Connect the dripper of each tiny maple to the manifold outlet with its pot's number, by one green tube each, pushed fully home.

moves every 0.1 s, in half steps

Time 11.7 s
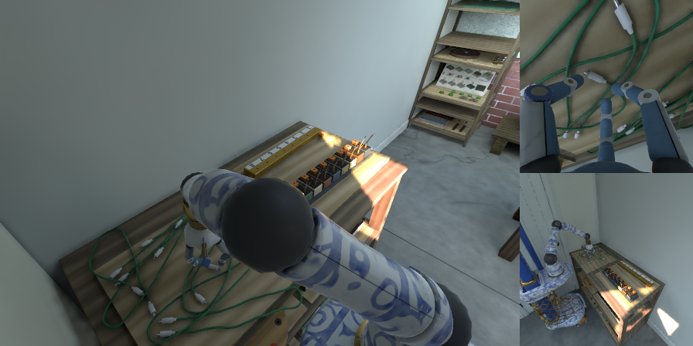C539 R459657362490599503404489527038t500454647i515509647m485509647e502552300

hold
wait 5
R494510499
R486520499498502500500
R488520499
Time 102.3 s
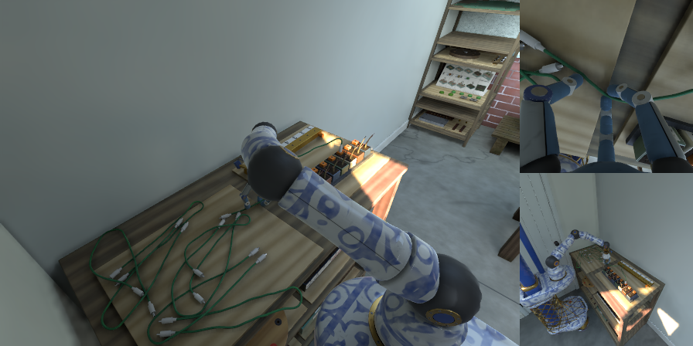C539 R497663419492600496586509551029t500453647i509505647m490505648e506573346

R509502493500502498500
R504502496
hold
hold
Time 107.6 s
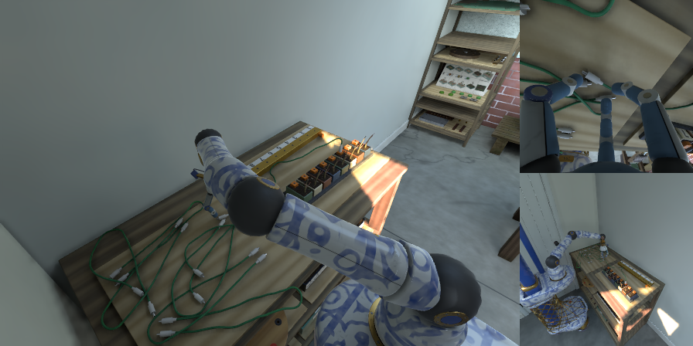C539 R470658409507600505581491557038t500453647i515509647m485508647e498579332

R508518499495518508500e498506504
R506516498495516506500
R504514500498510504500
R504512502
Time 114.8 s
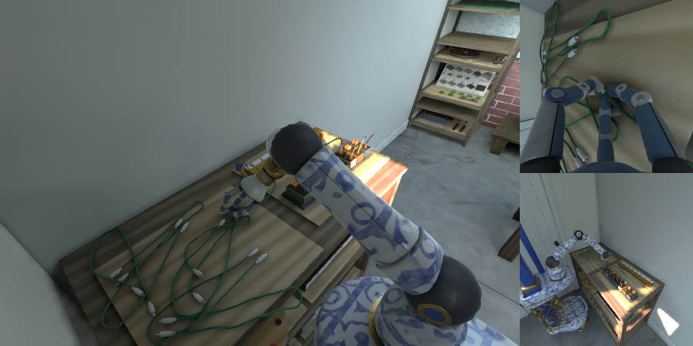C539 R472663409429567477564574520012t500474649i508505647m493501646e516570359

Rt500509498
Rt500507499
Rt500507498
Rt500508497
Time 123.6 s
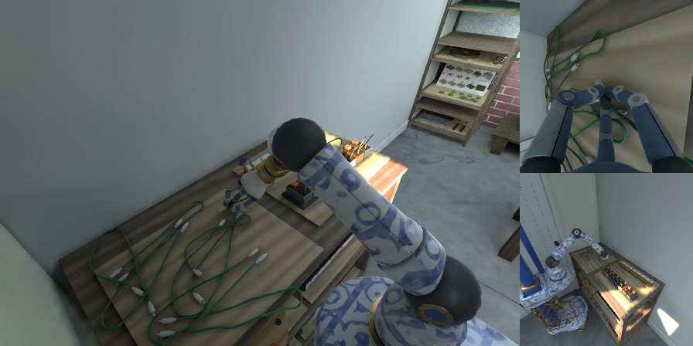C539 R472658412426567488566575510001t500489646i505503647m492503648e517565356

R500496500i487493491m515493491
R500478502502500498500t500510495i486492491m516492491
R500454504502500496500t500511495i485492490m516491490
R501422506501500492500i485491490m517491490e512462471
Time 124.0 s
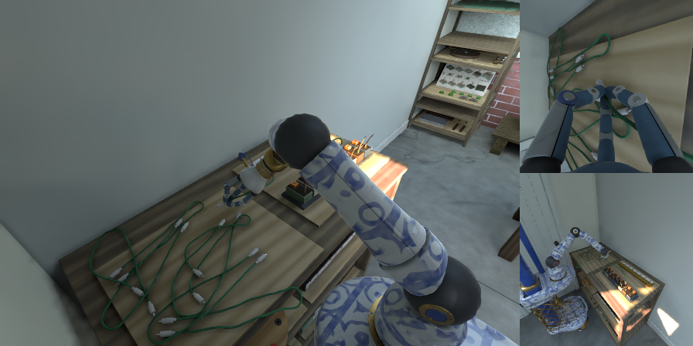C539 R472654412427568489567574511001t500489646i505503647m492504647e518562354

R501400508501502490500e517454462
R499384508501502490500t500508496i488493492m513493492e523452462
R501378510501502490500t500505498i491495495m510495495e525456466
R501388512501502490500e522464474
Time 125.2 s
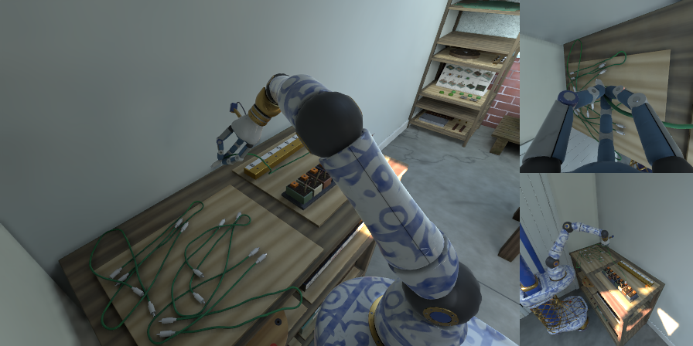C539 R472614416436577491576564511001t500489647i505503648m492504648e525548343

hold
hold
B500497500
B500491500
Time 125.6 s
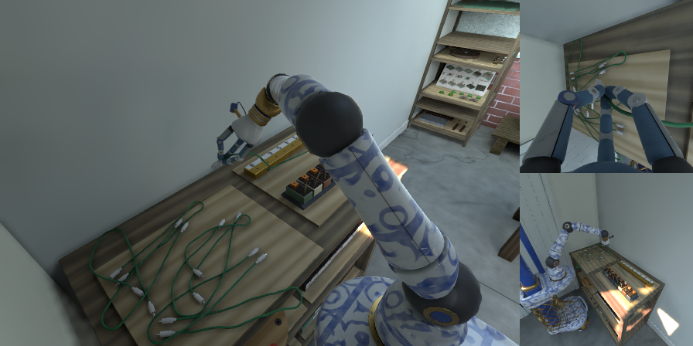C539 R472614416436577491576564511001t500489647i505503648m492504648e526548343

B500484500
B500477500
B500471500
B500465500
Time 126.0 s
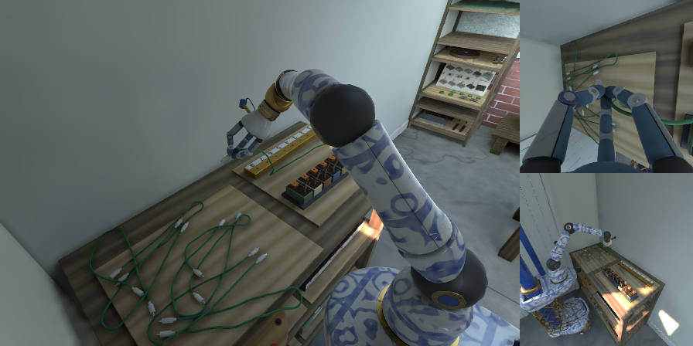C539 R480614424436577491576564511001t500489647i505503648m492504648e532548349

B500460500
B500455501
B500451500
B500447500
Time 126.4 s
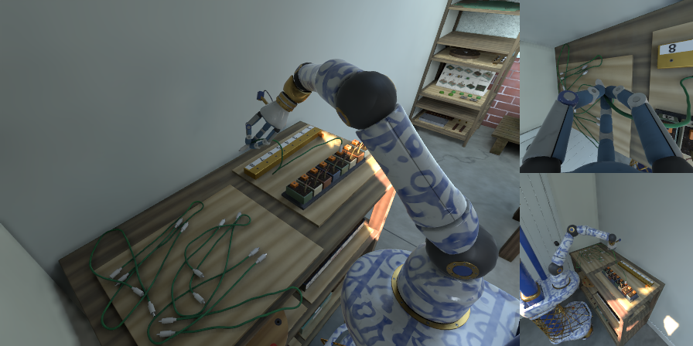C539 R493614437436577491576564511001t500489647i505503648m492504648e545548363

B500443500
B500441501
B500439500
B500437500
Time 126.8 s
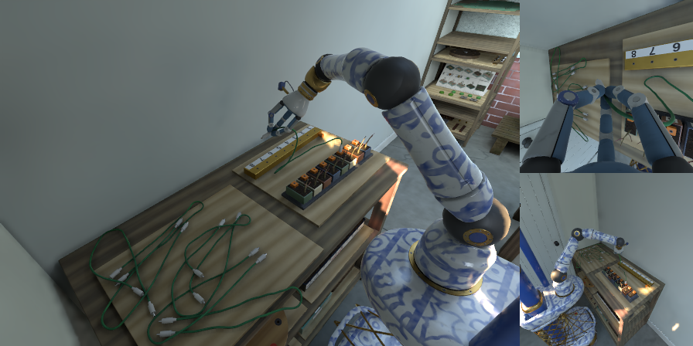C539 R508614453436577491576564511001t500489647i505503648m492504648e562548380

B500437500
B500437501
B500438500
B500439500
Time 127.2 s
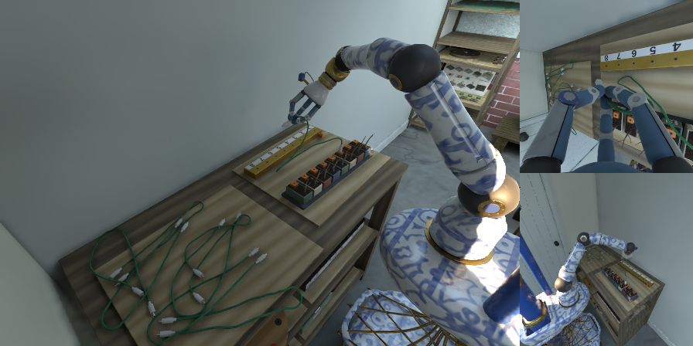C539 R530614475436577491576564511001t500489647i505503648m492504648e581548400

B500443500
B500446501
B500449500
B500453500
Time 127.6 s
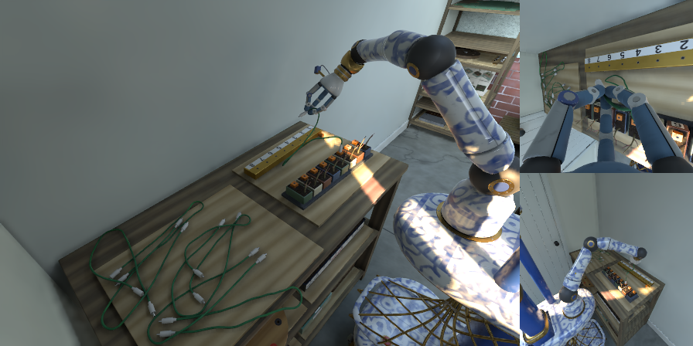C539 R545614491436577491576564511001t500489647i505503648m492504648e597548416

B500458500
B500464500
B500469500
B500475500
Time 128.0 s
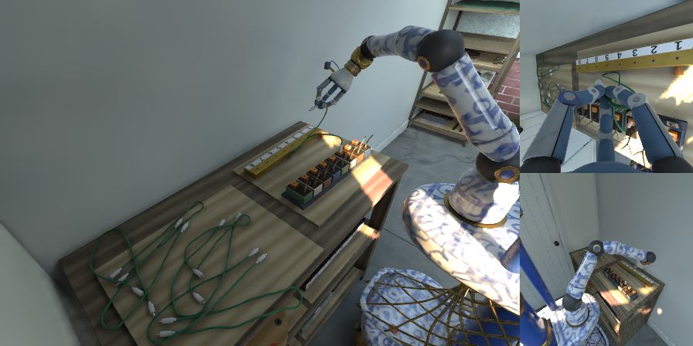C539 R555614501436577491576564511001t500489647i505503648m492504648e608548428

B500482500
B500489500
hold
hold
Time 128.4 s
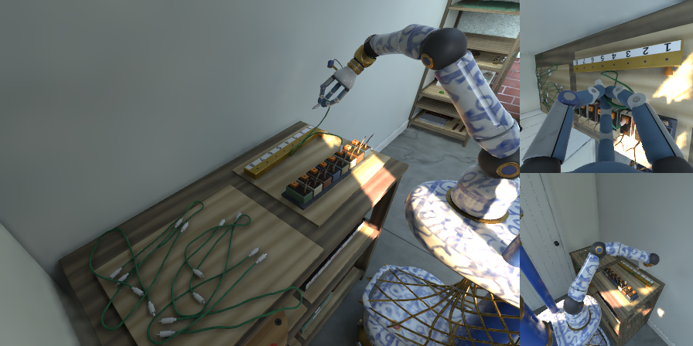C539 R558614505436576491576564511001t500489647i505503648m492504648e612548432

hold
hold
hold
R501498510501502490500
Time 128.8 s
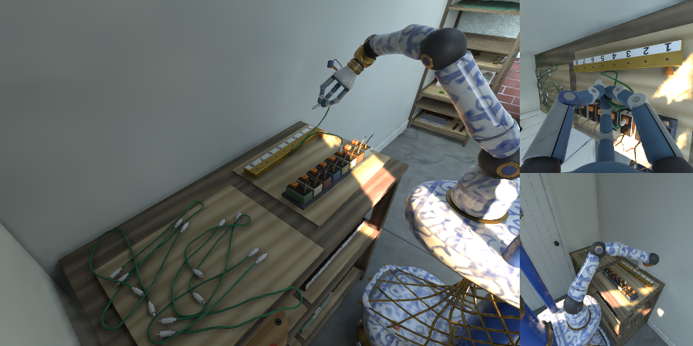C539 R558614505437577491576564511001t500489647i505503648m492504648e612548432

R502498522504504480500
R501498538505506467500
R502496550506508457500
R503496558510508449500
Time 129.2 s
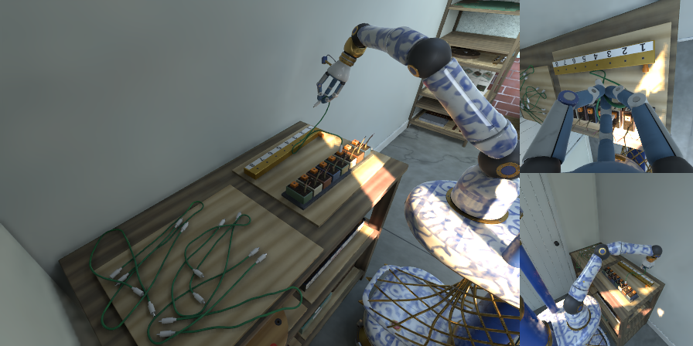C539 R559614513459591497591541509001t500489647i505503648m492504648e607554436

R503500560512510447500
R505508558514510447500
R508524551514510451500
R511556537513508459500
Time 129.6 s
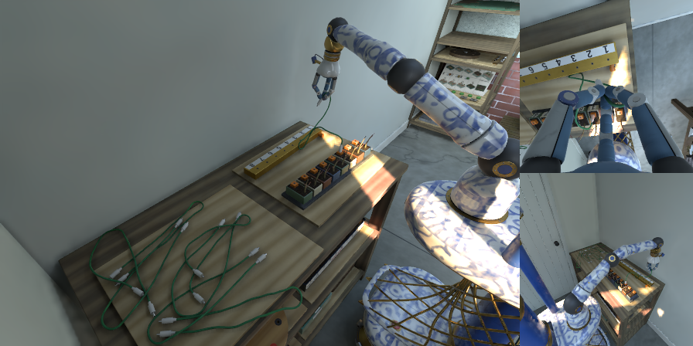C539 R562618525496600507600504504001t500489647i505503648m492504648e603571449

R510584525509506469500
R500594518506504481500
R491594517503502492500
R491570515
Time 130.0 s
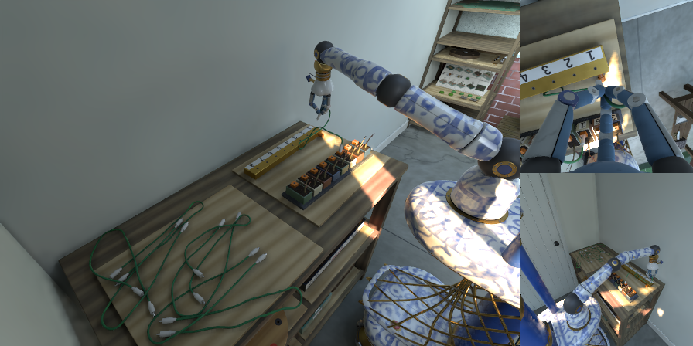C539 R563638529508599510600492501001t500489647i505503648m492504648e599583453

R493540511500500498500
R495518506
R498510504
hold
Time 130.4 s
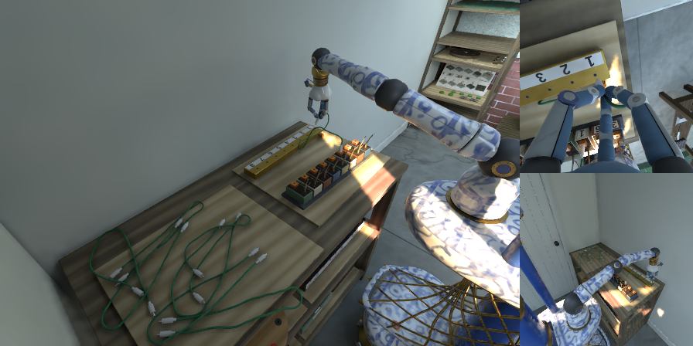C539 R562642531509599510600491501001t500489647i505503648m492504648e599587456

hold
hold
R498512500500498502500
R496524500
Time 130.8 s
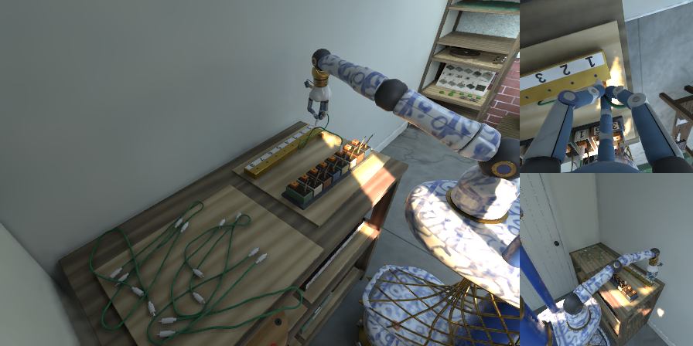C539 R562643531508599510600492502001t500489647i505503648m492504648e599587455

R496530500500500502500
R498526500500500502500e489510491
R500518500500500502500e489508491
R500510498t500507497m511494494
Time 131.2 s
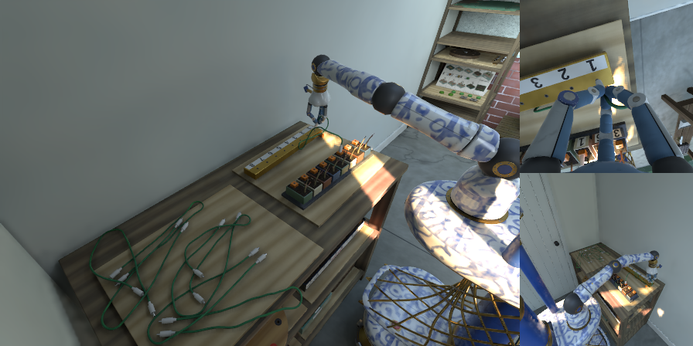C539 R561648531507599510600493502001t500489647i505503648m492504648e597589454

R502508498t500508496i489494493m512494493
R502506498i488493493m513493492
R502506498t500509495i487492491m514492491
R500508498500500502500t500506497i491495494m510495494
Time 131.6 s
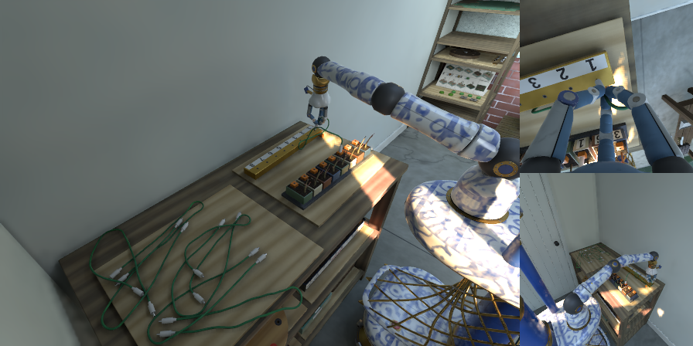C539 R562649530507599510600493502001t500489647i505503647m492504648e596589452

R496510498499500508500
R490512499497500514500t500507497i490494494m511494494
R486512499497500516500t500507497i489493494m512493493
R486514499497500516500t500508497i488492493m513492493
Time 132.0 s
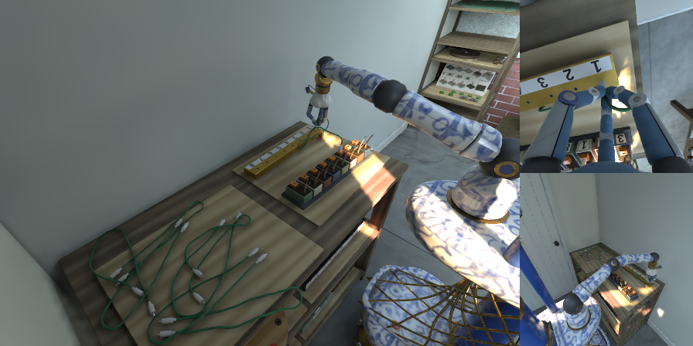C539 R560650530498600509600502502001t500490646i505504647m492505648e596586451

R488514499497500512500t500508496i487492492m514491492
R492514501499500508500t500509496i486491492m515490491
Rt500510495i485490491m516490490
R496514502
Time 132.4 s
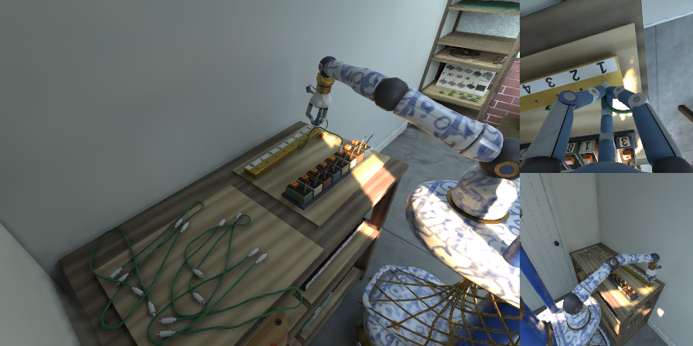C539 R559650529492599508600508502001t500490646i505503647m493505648e596584450

hold
hold
R498520502
R498524504
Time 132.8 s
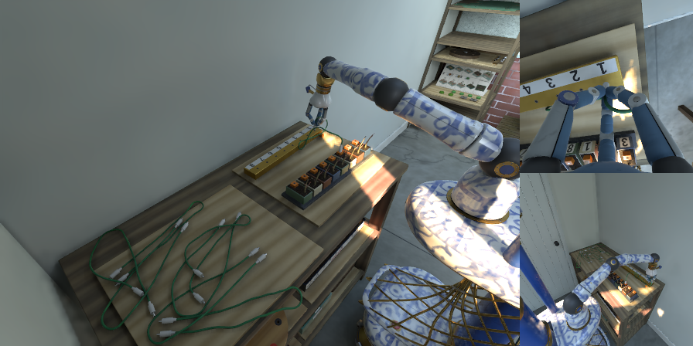C539 R558650529492599508600508502001t500490646i505503647m493505647e596584450

R498528504
R498532504
R496534504
R496532504
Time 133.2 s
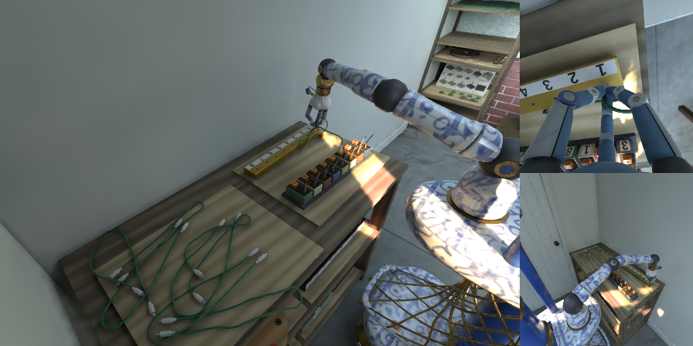C539 R558652530492599508600508502001t500490646i505503647m493506647e596585450

R498526500
hold
hold
R498512500
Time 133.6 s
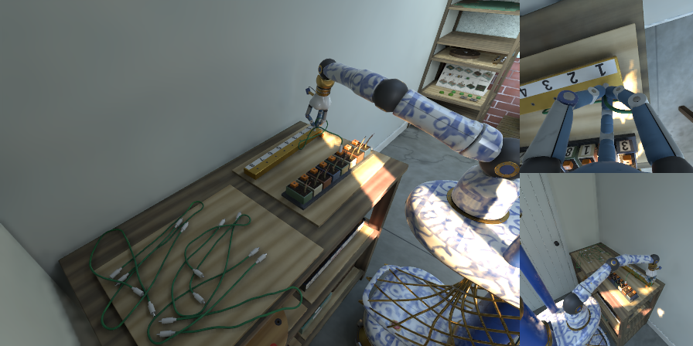C539 R559652530491599508600508502001t500490646i505503647m493505647e596585450

R498498500
R498494500
R498494500i484491489m516489489
Rt500510495i486492491m514490491
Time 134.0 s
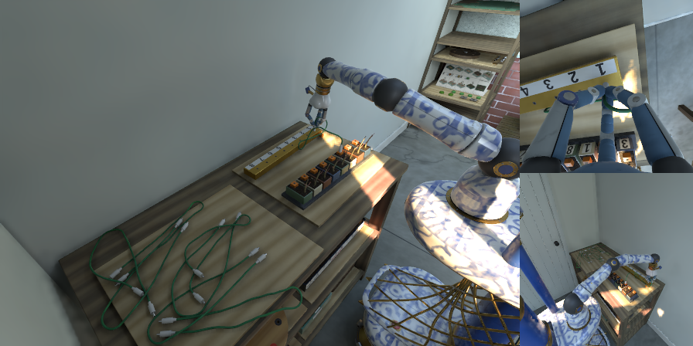C539 R558651530492599508600508502000t500489647i505503647m494505647e596585450

Rt500508496i488493493m511491493
Rt500509496i487492492m512491492
Rt500511495i486492491m514490491
Ri485492490m514490490
R500502500t500503497i494497494m506495494
R500504500t500489499i510506498m489504498
Rt500480500i522512499m479510499
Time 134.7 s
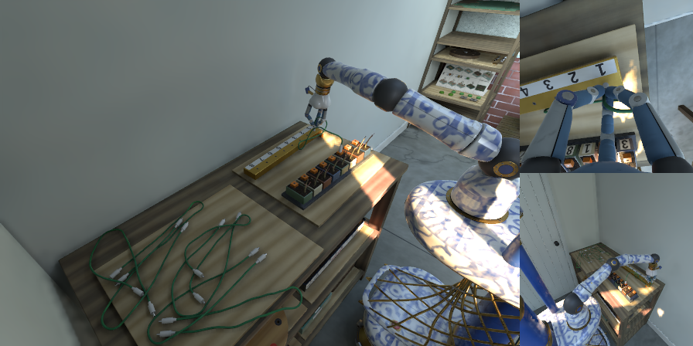C539 R558651530492599508600508502003t500487646i506503645m494506646e596585450

R500498498t500479501i524514501m476511501
R502494498t500488500i516509501m484508501
R502488500t500496500m493503500
R500472500m499501500
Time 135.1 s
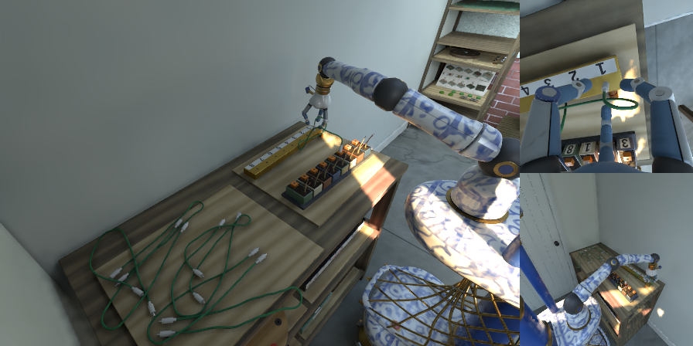C539 R558650530492599508600508502047t500468646i527516646m472516646e596584450

R500450500
R502420500
R502398500
R505392494
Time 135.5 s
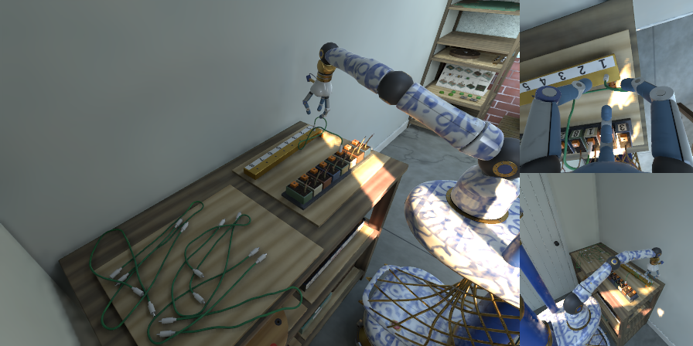C539 R558637530492599508600508502049t500467647i528516646m472516646e600579452

R509404487
R511428487
R509456489
R505480494
